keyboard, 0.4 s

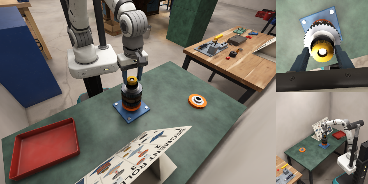R -6 365 434, 0 100 0, -91 0 -42, 54. Camera 569, 4 71 70, 100 -5 0

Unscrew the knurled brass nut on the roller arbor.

> f2 e46
